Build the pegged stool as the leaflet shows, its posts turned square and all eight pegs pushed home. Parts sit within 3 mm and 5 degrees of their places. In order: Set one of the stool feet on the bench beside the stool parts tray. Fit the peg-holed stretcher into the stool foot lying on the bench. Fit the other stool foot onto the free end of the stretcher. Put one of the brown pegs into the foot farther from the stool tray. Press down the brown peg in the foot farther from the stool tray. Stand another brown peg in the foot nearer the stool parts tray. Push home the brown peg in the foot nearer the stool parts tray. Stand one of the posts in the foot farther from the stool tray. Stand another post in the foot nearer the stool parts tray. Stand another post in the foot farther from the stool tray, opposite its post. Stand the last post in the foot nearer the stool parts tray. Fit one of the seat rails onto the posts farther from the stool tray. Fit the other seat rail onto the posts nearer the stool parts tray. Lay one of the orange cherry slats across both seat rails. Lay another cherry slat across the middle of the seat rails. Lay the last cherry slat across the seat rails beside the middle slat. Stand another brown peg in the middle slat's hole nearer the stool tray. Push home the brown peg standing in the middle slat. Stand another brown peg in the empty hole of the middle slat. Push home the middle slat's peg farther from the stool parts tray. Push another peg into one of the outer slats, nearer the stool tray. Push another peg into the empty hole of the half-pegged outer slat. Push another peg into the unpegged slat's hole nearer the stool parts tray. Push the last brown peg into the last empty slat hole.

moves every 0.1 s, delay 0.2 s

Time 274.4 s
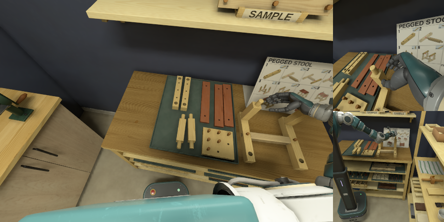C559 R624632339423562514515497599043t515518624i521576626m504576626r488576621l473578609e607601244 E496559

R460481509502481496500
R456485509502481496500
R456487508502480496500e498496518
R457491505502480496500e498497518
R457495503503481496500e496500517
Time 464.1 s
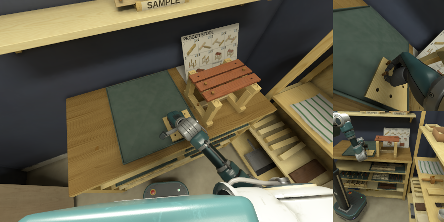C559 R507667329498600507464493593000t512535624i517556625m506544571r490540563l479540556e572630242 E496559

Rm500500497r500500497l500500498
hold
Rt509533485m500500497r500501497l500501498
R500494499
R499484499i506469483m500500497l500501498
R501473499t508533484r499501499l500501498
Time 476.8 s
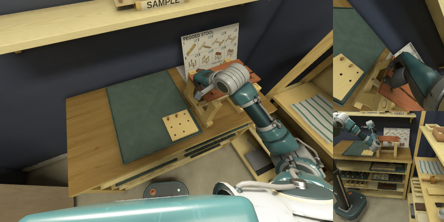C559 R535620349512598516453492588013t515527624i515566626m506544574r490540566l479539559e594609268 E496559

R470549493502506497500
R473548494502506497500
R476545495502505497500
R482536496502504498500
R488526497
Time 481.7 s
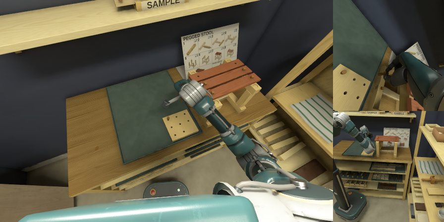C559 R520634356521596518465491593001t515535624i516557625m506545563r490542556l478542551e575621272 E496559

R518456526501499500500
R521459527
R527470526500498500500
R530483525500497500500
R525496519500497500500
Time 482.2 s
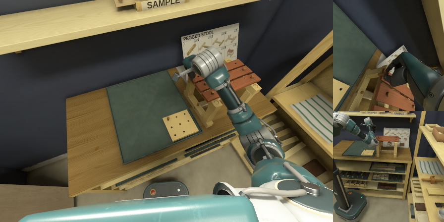C559 R529612369521596519464489593001t515535624i516557625m506545563r490542556l478542551e577611286 E496559

R517504512500498500500
R507505504
R502502500
hold
hold
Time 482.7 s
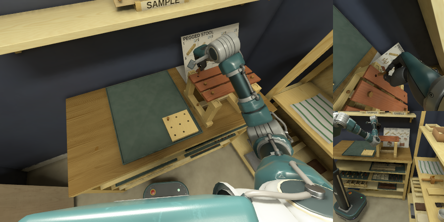C559 R540609377520596519460490591001t515535624i516557625m506545563r490542556l478542551e580606288 E496559

hold
R499501499499500500500
R499502499498500499500
R498503499498500499500
R498503499498500499500
R498503498498500499500
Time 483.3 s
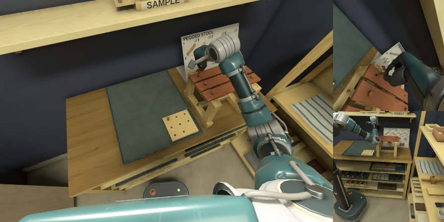C559 R540610377521596518460492591001t515535624i516557625m506545563r490542556l478542551e581606288 E496559

R499502498498500499500
hold
R499500499499500500500
hold
hold
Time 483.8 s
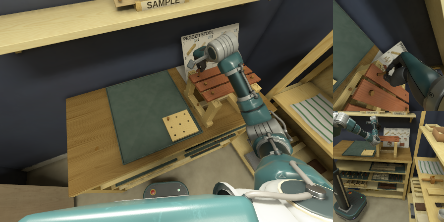C559 R540611377522597515460495592001t515535624i516557625m506545563r490542556l478542551e580606289 E496559

hold
R499501499
R498503499499500500500
R498505499
R498504499
R499504498
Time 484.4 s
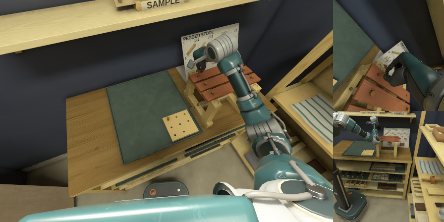C559 R540612377521597513460496592001t515535624i516557625m506545563r490542556l478542551e580606289 E496559

R499504498
hold
hold
R499499499
hold
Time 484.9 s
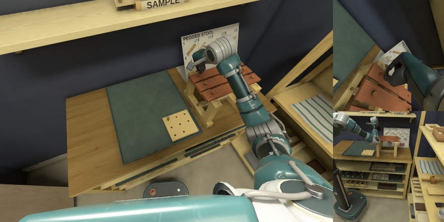C559 R540614377521597513460496592001t515535624i516557625m506545563r490542556l478542551e580607288 E496559

hold
R499502499
R499504499
R499506498
R499505498
R499506498
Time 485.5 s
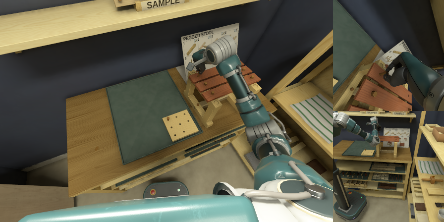C559 R540615377521597513460496592001t515535624i516557625m506545563r490542556l478542551e580607288 E496559

R499505499
R499504499
R499501499
hold
hold
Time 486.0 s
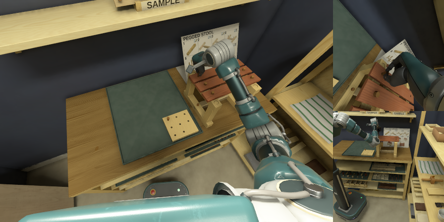C559 R540618377521597513460496592001t515535624i516557625m506545563r490542556l478542551e580608287 E496559

R499501499
R499503498
R499505498
R499505499
R499506499
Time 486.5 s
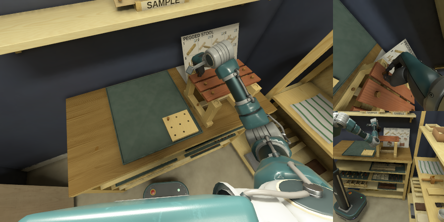C559 R540619377521597513460496592001t515535624i516557625m506545563r490542556l478542551e580608286 E496559

R499506499
R499505498
R499505498
R499506498
hold
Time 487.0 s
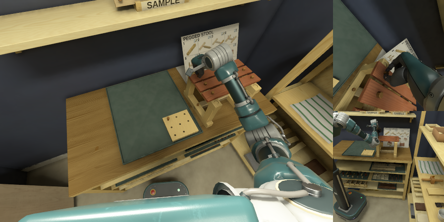C559 R540621378521597514460496592001t515535624i516557625m506545563r490542556l478542551e580609286 E496559

hold
R499502499
R499499499t504524490i505475489
R499498499t501508497i501491497
Rt500499500i500501500
Ri500501500
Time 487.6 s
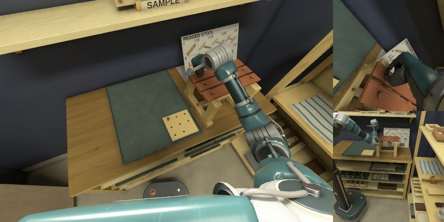C559 R540621378521597513460496592001t515535624i516557625m506545563r490542556l478542551e580609286 E496559

Rt500499500i500502500
R499499498t500499500i500502500
Rt500496500i499505499m500500502r500499501l500499501
Rt500496500m500498504r500497503
Rt500498500m500499507r500498506l501498505
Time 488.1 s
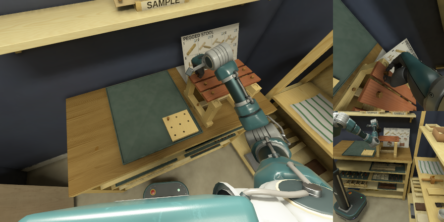C559 R540621377521597513460496592005t514532624i516560626m506545563r490542556l478542551e580609285 E496559

Rm500500504l501499504
R498498498m500500503l501498504
R497489496501499501500m500500502r500500502l501498503
R493480493502498503500t501498500i500501500r500500502
R483479483503496507500m500500502r500500502l500500502
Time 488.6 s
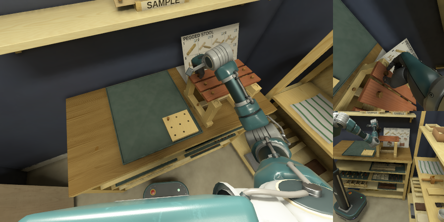C559 R540621377521597513460496592010t514529624i515565625m507543569r490540562l479539556e580609285 E496559

R472487472504494512500m500500502r500500502
R466502464503494513500m500500502r500500502
R465516463501496511500m500500502l500501501
R465529465499499508500m500500502
R467536468498501505500
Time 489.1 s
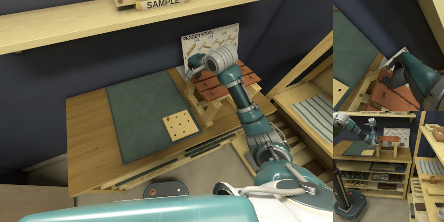C559 R530615368507598519455486588012t515528624i515566625m507543572r490540565l479538558e581612280 E496559

R470541471496503503500m499501501
R472542472496503502500
R473544473496504501500m500501501
R474544473496504500500
R475542475495504500500
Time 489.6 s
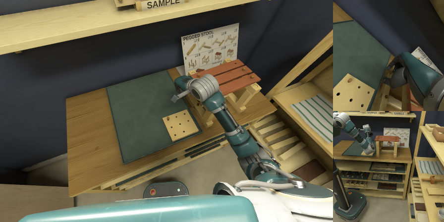C559 R514632353498599515458485590012t515528624i515566625m506543574r490540566l479539559e575623267 E496559

R477539478496503501500
R483532484497502501500
R489524489498502500500
R494512494
R497505497
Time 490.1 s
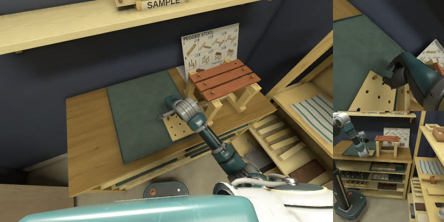C559 R503653342498600508464491593013t515528624i515566625m507544574r490540566l479539559e567630256 E496559

hold
hold
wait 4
R500500500
hold
hold
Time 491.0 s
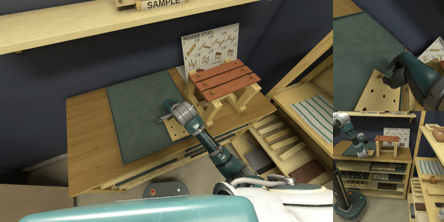C559 R502656341498600508465492593013t515528624i515566625m507544574r490540566l479539559e565631254 E496559

hold
R499507498
R500515498499499501500
R500521498
R501519499
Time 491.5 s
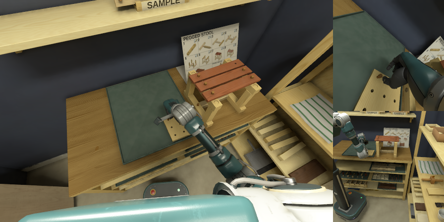C559 R502658341498600507465492593013t515528624i515566625m507544574r490540566l479539559e566631254 E496559

R499516499
R499512499
R499507499
hold
hold
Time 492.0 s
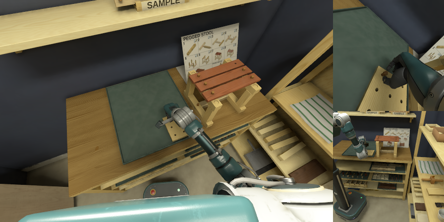C559 R503666341497600507464493593013t515528624i515566625m507544574r490540566l479539559e566631252 E496559

Rt500501500i500498500
Rt500503500i500496500
hold
Rt499503500i500496500
Rt499503500i500496500
Ri501496500
Rt500503500i500496500
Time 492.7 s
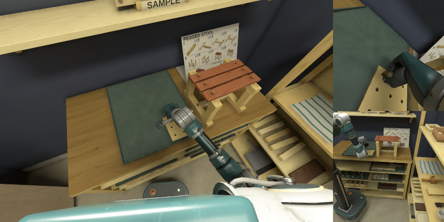C559 R503667341497600507464493593007t515531624i515562625m507544574r490540566l479539559e566631252 E496559

Rt500503500i500496500
Rt501504499i501495498
Rt502516494i503484493m500500497r500501498l500500498
Rt503527488i505473486r500500497l501500497
Rt504531486i506471485m500500497
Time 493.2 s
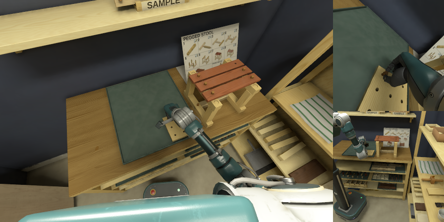C559 R503666341497600507464493593003t515533624i516558625m507544574r490540566l479539559e566631252 E496559

Rm500500497r500500497l501501497
Rm500500497r500500497
Rm500500497l500500498
Rm500500497r500500497l500500498
hold
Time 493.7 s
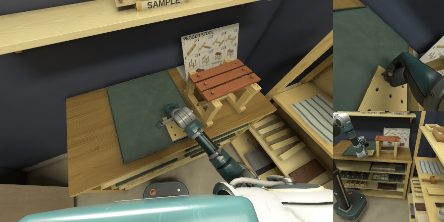C559 R503667341497600507464493593001t514535623i516557625m507544569r490540561l479540555e566631252 E496559

Rm500500497r500501497l500501498
R499494499
R499483499m500500497l500501498
R500471501m500500497r499501499
R501463504
R505458513
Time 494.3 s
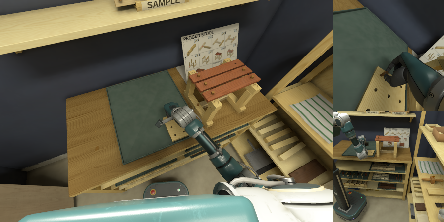C559 R502662341497600507464493593001t514535623i516557625m507544565r490541557l478541552e566631252 E496559

R510456523500501500500m500501499r500501499l500501500
R515455531501502500500
R516455534501503500500
R517455534
R517455534501502500500
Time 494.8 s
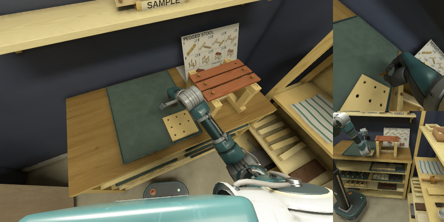C559 R507641351497600508465492594001t514535623i516557625m507545562r490542556l478542551e567628264 E496559

R518455534501502500500
R520456535501503500500
R524458534501503500500
R530462533501503500500
R536468531501503499500
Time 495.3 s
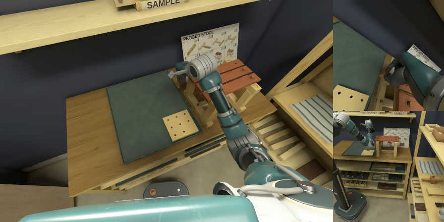C559 R517619368497600509469491595001t514535623i516557625m507545562r490542556l478542551e567619282 E496559

R542474529501503499500
R547481527501504500500
R552487524501504500500
R554493520500504500500
R556498517500503499500
